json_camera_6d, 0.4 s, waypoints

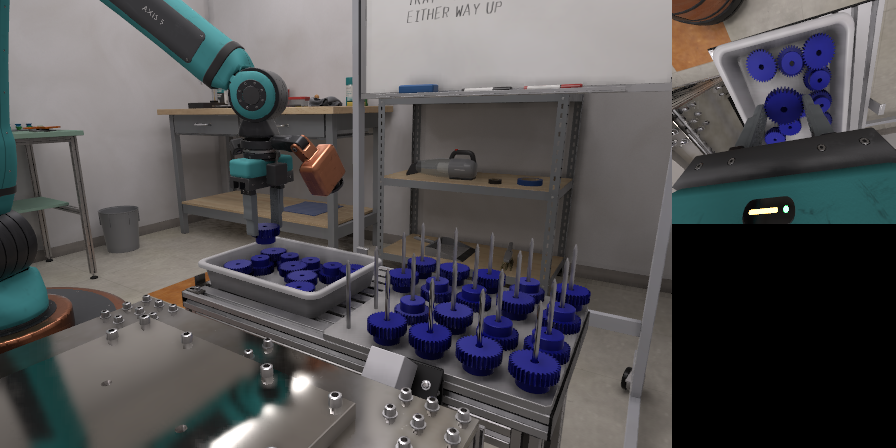R -127 1 812, 0 96 27, 58 -22 78, 50. Camera 300, -1 -97 -25
{"arm": {"position": [-0.127, 0.001, 0.812], "rotation": [-0.813, -0.158, 0.560, 0.582, -0.220, 0.783], "gripper": 0.050}}

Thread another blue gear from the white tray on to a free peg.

{"arm": {"position": [-0.096, -0.027, 0.779], "rotation": [-0.813, -0.158, 0.560, 0.582, -0.220, 0.783], "gripper": 0.042}}
